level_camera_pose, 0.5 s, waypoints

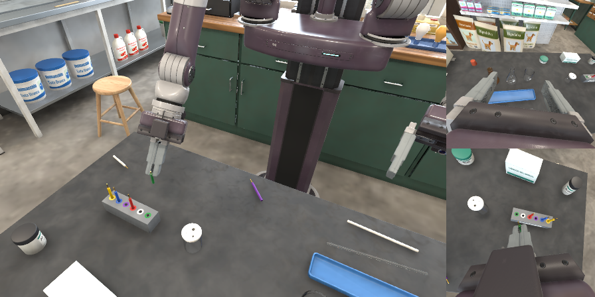R -153 417 418, -25 82 -52, -97 -22 12, 5. L 317 293 266, -54 50 -68, -77 4 64, 94. Camera 542, 1 65 76, 100 -1 0
R462604355475582448403478512005 L579573316446550432423504564094

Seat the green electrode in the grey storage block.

R460608345467564431407492537000
